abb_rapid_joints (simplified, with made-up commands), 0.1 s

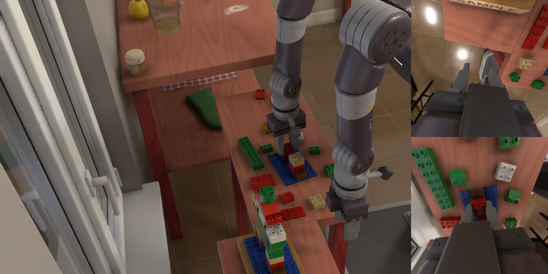R joints -26 60 30 83 -2 7 108, 388 -26 810, 0 -1 -100, -98 -18 0, 30. L joints 21 50 34 100 1 -4 -21, 340 297 842, 0 0 -100, 3 -100 0, 45. Torso joints 830. Base. Camera 656 958 1759, -4 -75 -65, -98 15 -12
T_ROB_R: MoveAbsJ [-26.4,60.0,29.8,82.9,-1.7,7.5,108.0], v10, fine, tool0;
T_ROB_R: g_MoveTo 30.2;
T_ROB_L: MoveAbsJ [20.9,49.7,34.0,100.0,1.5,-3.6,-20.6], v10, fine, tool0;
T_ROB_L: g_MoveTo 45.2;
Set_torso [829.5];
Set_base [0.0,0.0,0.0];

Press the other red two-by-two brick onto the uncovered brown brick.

T_ROB_R: MoveAbsJ [-26.3,60.0,29.9,83.0,-0.3,7.4,106.4], v10, fine, tool0;
T_ROB_R: g_MoveTo 0.2;
T_ROB_L: MoveAbsJ [21.0,49.7,34.0,100.1,1.4,-3.6,-20.6], v10, fine, tool0;
Set_base [0.1,0.1,0.0];
